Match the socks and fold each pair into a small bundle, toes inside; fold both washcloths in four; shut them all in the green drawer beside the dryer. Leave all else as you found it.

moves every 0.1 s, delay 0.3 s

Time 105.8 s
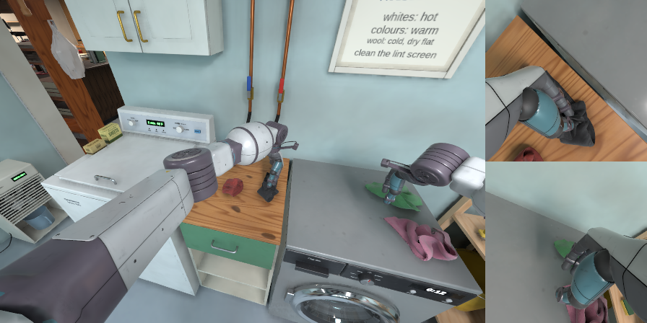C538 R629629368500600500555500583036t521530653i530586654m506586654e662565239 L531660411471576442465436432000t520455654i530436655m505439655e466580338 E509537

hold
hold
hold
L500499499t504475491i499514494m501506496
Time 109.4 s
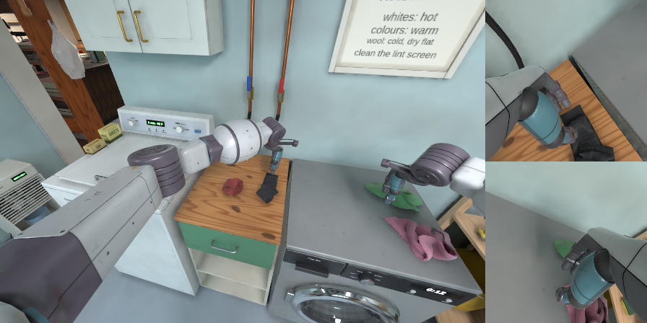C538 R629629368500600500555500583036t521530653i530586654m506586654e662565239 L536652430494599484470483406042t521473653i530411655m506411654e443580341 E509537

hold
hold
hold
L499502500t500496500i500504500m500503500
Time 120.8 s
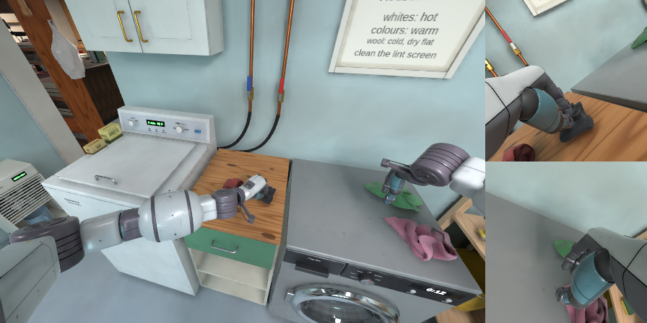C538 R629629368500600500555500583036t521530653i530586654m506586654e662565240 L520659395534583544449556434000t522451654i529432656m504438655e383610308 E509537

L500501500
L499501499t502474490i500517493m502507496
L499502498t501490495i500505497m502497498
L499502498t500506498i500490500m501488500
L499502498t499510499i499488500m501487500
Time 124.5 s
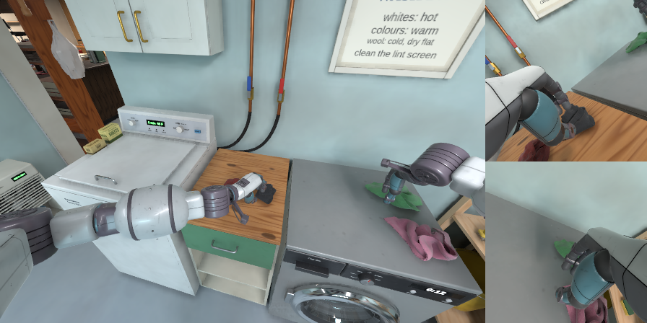C538 R629629368500600500555500583036t521530653i530586654m506586654e662565240 L513646382529588538447548430032t521468653i530416654m506415654e373600307 E509537

L522483480490499508500
L527486480492499506500
L533487480492499506500e536492525
L539488479492499505500e544493526
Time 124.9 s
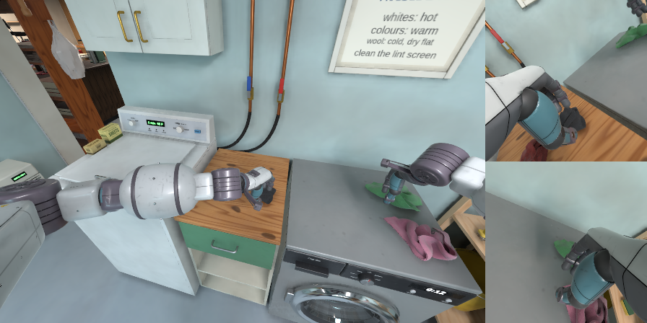C538 R629629368500600500555500583036t521530653i530586654m506586654e662565240 L518637374518596523443529423044t521474653i530410654m506410654e378588318 E509537

L545489479493498505500e551495527
L551492478493498505500e559498525
L555493478493499506500e565498523
L556493479494499505500e565497519
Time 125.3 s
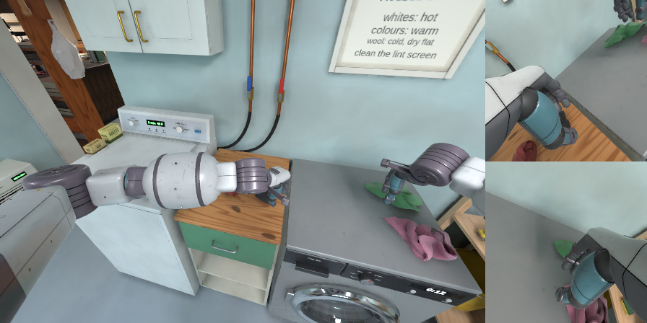C538 R629629368500600500555500583036t521530653i530586654m506586654e662565240 L531632365510599513443517420044t521475653i530410654m506410654e392585327 E509537

L552496481494499504500e561498515
L543499485495499503500e550500510
L532498490497499502500e538499506
L517499495
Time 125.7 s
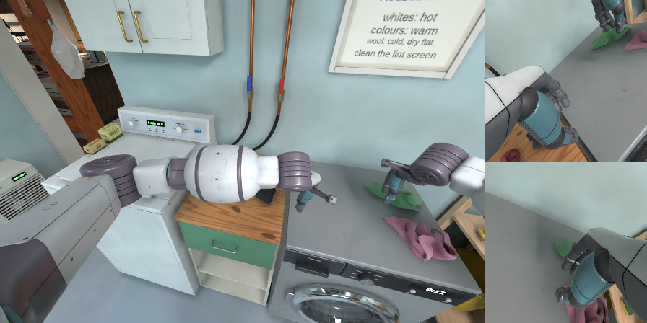C538 R629630368500600500555500583036t521530653i530586654m506586654e662565240 L552629356503600504444505417044t521475653i530410654m506410654e416584336 E509537

hold
L499501500500500500500
hold
hold
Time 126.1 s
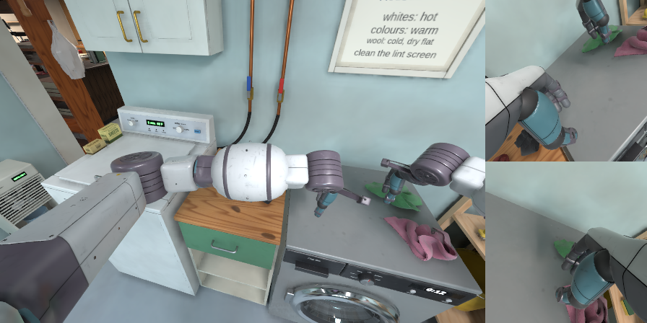C538 R629629368500600500555500583036t521530653i530586654m506586654e662565240 L563629352500600500445500417044t521475653i530410654m506410654e432583339 E509537

hold
E498500
E482502
E452506
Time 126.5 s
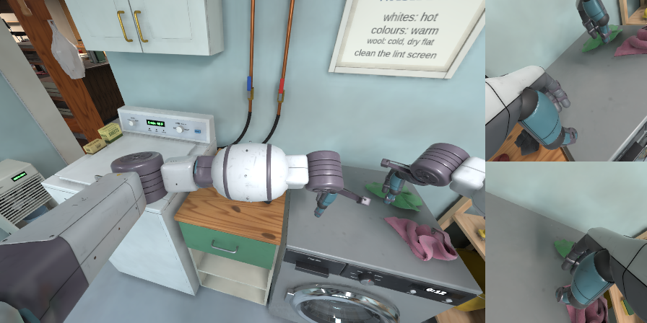C538 R629629368500600500555500583036t521530653i530586654m506586654e662565239 L563629352500600500445500417044t521475653i530410654m506410654e433584339 E509537

E417511
E387515
E373517
E377517
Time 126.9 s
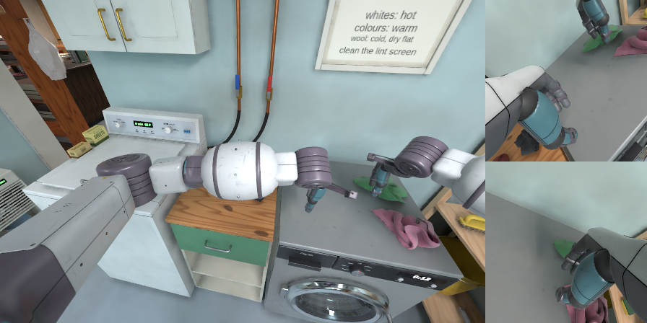C538 R616629380500600500547500588036t521530653i530586654m506586654e660565255 L552629358500600500453500412044t521475653i530410654m506410654e423583333 E503538

E399514
E435509
hold
hold
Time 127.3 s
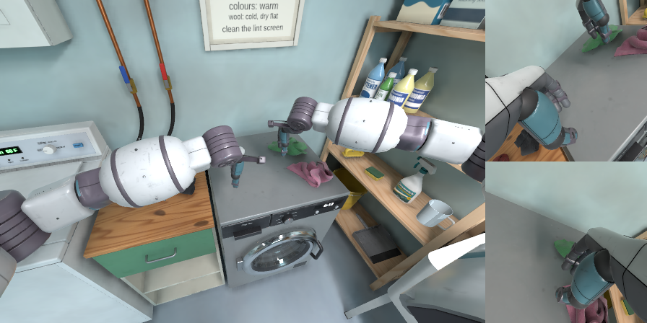C542 R530628418500600500500500600036t521530653i530586654m506586654e628563329 L483627369500600500500500400044t521475653i530410654m506410654e382582286 E475542

hold
hold
hold
hold
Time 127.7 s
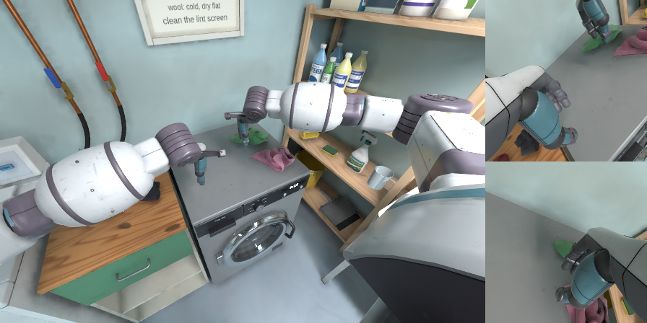C543 R498627421500600500484500599036t521530653i530586654m506586654e609563350 L460627365500600500516500401044t521475653i530410654m506410654e374581266 E466543

hold
R499500500 L499500500
R498500499 L498500499 B500499500
R496500499 L497500498 B500497499
R495500498 L496500498 B500496499
R494500498 L495500498 B499495498
R493500497 L494500497 B499494498
R491500496 L492500495 B499493498
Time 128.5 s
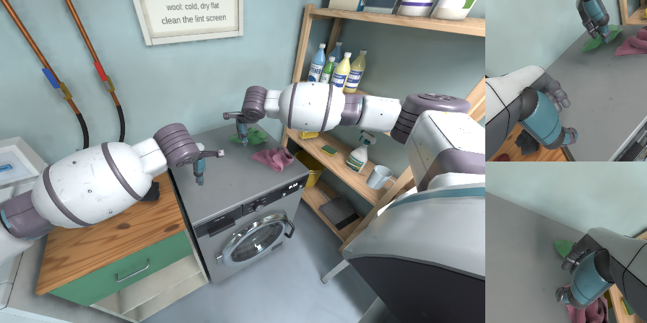C543 R497627421500600500484500599036t521530653i530586654m506586654e609563350 L459627365500600500516500401044t521475653i530410654m506410654e373581266 E466543

R490500495500499500500 L491500494500499500500 B500492498
R489501495 L489500494 B500491498
R488501495 L488500494 B500490497
R487501495 L488500494 B499489497
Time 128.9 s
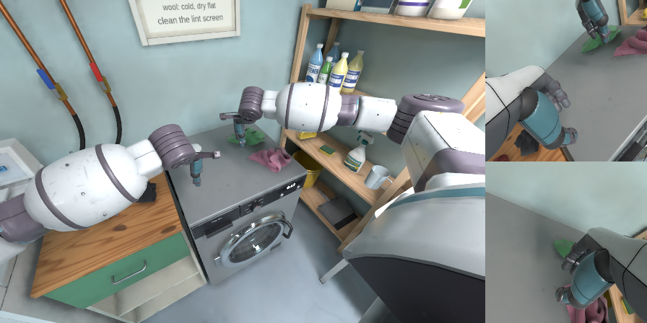C543 R494627420500600500484500599036t521530653i530586654m506586654e607564351 L457627364500600500516500401044t521475653i530410654m506410654e371581263 E466543

R485500493500499500500 L487500493 B499488497
R484499492 L486500492500499500500e490496488 B499487497
R483499492 L485499492 B499487496
R482500493500499500500 L483500492500499500500 B499486496
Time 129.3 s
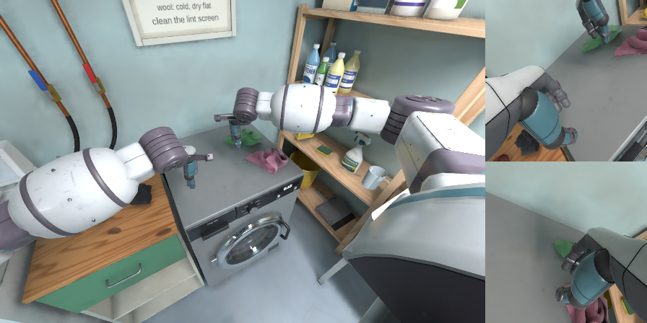C543 R489627418500600500483500599036t521530653i530586654m506586654e604565353 L452627361500600500517500401044t521475653i530410654m506410654e368582259 E466543

R481501492e486501507 L483501491 B499485496
R481501491 L482500490500499500500 B499484496
R480500491500499500500 L483499490500499500500 B499484496
R480501490 L481499489 B499484495
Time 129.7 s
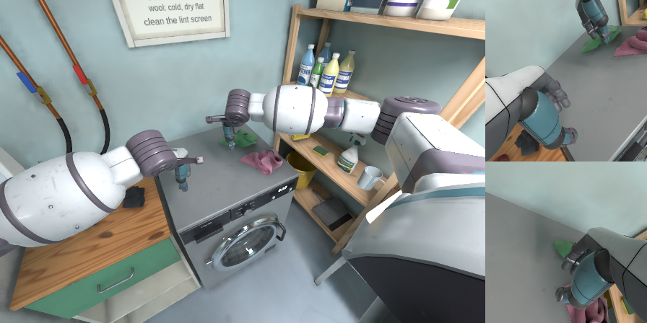C543 R482627415500600500482500598036t521530653i530586654m506586654e599567355 L446627358500600500518500402044t521475653i530410654m506410654e364581254 E466543

R479500490500499500500 L480500488499499500500 B499483495
R478500489500499500500 L479501488e488495481 B499482495
R478500489 L480501488500499500500e489494481 B499482495
R478500489500499500500 L480500489500499500500 B499482495
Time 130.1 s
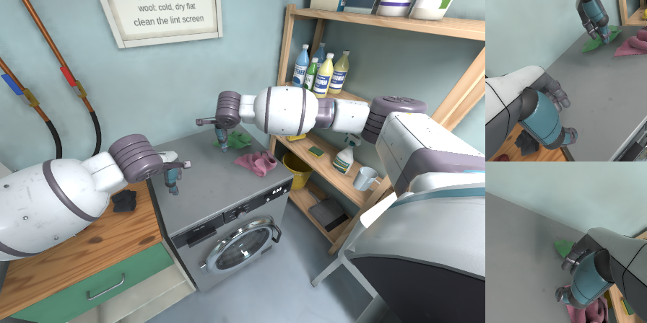C543 R474627411500600500480500598036t521530653i530586654m506586654e593568357 L439626354500600501519500402044t521475653i530410654m506410654e359581247 E466543

R478500489 L480500488500499500500 B499482495
R477500489500498500500 L480500487500499500500 B499481495
R476500489 L479500487500499500500 B499481495
R477500489e480501506 L479500487 B498481495
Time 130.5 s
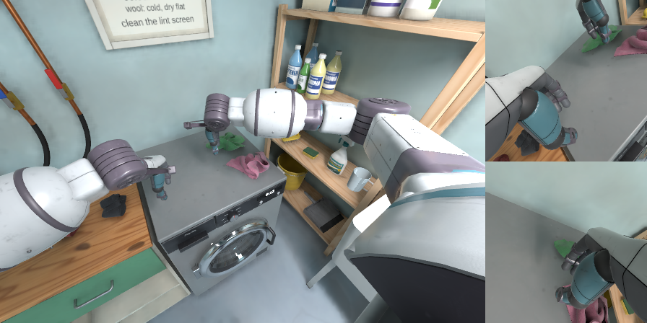C543 R465627407500600500479500598036t521530653i530586654m506586654e586570360 L430627349500600500521500402044t521475653i530410654m506410654e355579239 E466543

R477500489500499500500 L480500488500499500500 B498481495
R478500489 L479500487500498500500e491494479 B499481495
R478500488500499500500 L480499487 B499482495
R478500489500499500500 L479500488 B499482495
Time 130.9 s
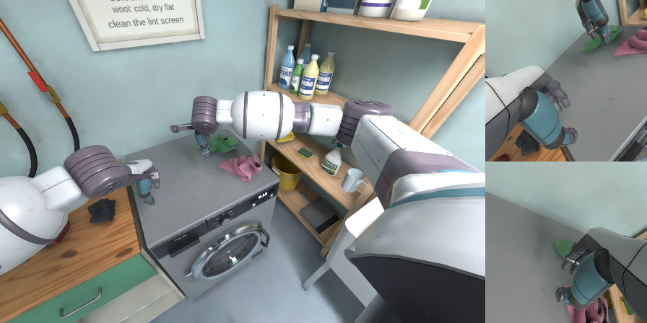C543 R456627402500600500478500597036t521530653i530586654m506586654e578572362 L422627344500600500522500402044t521475653i530410654m506410654e351578230 E466543

R478501489 L480502488499499500500 B499483495
R479499489500499500500 L481500488 B499483495
R480500489 L482499488500499500500 B499483495
R480500489500499500500 L482500488500499500500 B499483495
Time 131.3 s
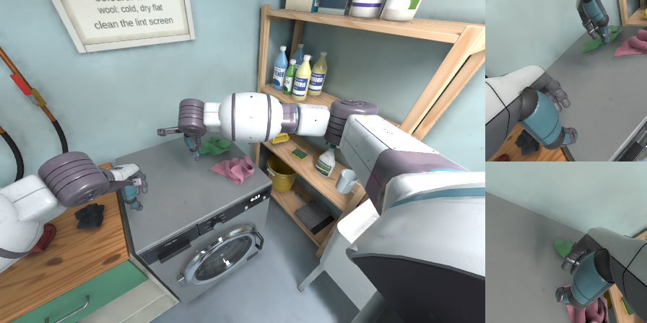C543 R447627398500600500476500597036t521530653i530586654m506586654e570573364 L414627339500600500524500403044t521475653i530410654m506410654e347577222 E466543

R481500489500499500500e482500503 L483500489500499500500e494494481 B499484496
R482500490500499500500 L483500489e495493482 B499485496
R483500491500499500500 L484500489500499500500e496494483 B499485496
R483500491 L485500489 B499486496
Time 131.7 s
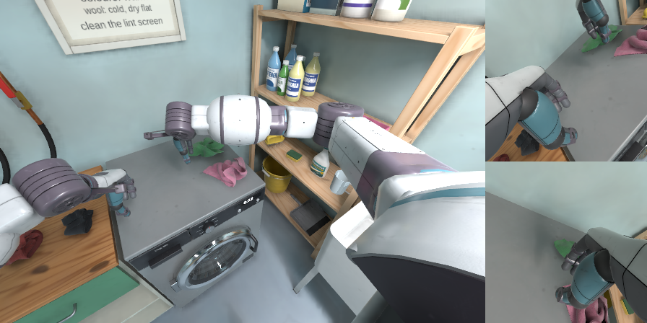C543 R439627394500600500475500597036t521530653i530586654m506586654e562575365 L407627334500600500525500403044t521475653i530410654m506410654e345576214 E466543

R484500491500499500500 L487500491 B499487497
R486500492 L487500492500499500500 B499488497
R486500492500499500500 L487500492 B499489497
R487500493 L488500492 B499490497
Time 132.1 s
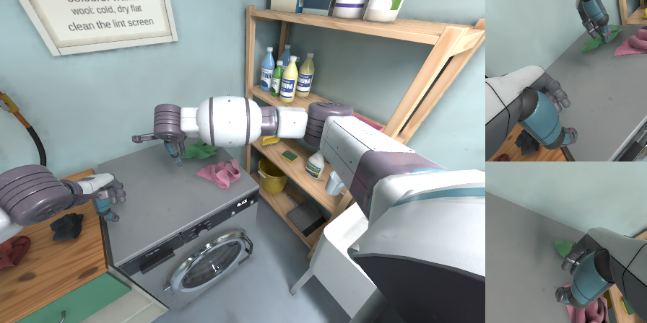C543 R432627390500600500474500597036t521530653i530586654m506586654e556575365 L400627330500600500526500403044t521475653i530410654m506410654e343573207 E466543

R489500493 L490500493 B500491497
R490500494 L491500494 B500491498
R491500496 L492500495 B500492498
R492501497500499500500 L493500495500499500500 B499493498
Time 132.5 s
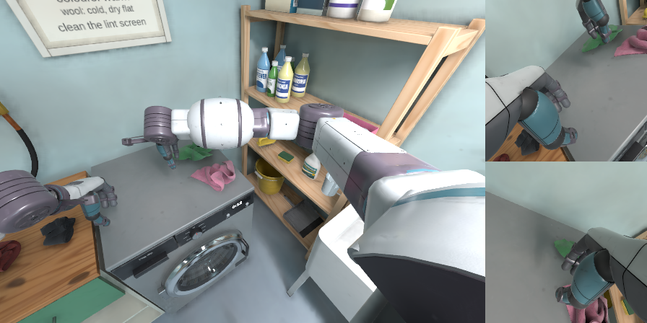C543 R426627387500600500473500596036t521530653i530586654m506586654e550576365 L395627327500600500527500404044t521475653i530410654m506410654e342572201 E466543

R494500496 L495500496 B499495498
R495499496 L496500496 B500496499
R496499497 L496500497 B500497499
hold
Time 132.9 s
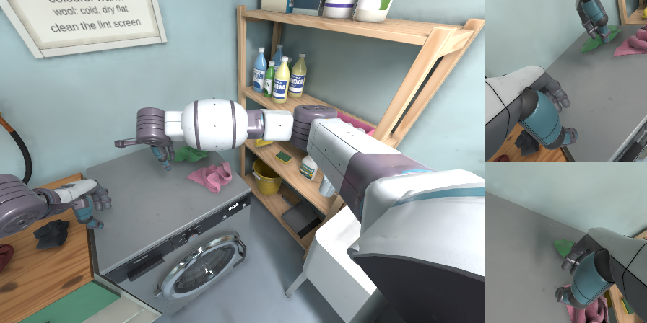C543 R423627385500600500473500596036t521530653i530586654m506586654e546577365 L392627324500600500527500404044t521475653i530410654m506410654e342572197 E466543

R499501500
hold
hold
R500500500 E507499
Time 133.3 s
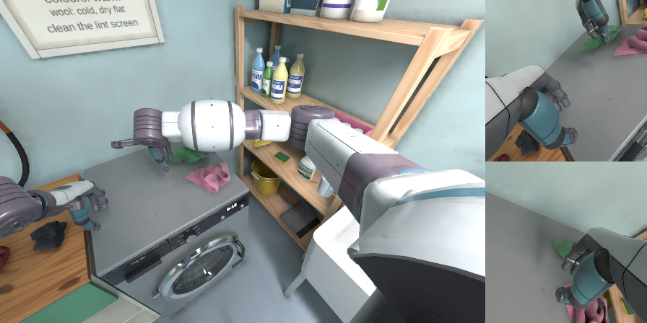C543 R421627384500600500472500596036t521530653i530586654m506586654e545577365 L390627323500600500528500404044t521475653i530410654m506410654e342571196 E466543

E530497
E562495
E594492
E612491
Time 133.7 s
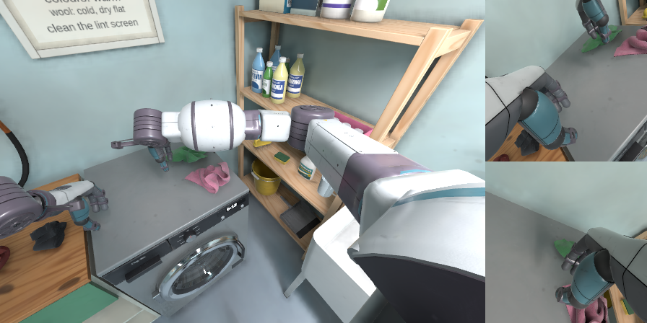C543 R422627384500600500473500596036t521530653i530586654m506586654e545577365 L391627324500600500527500404044t521475653i530410654m506410654e342571196 E466543

E609491
E585493
hold
hold
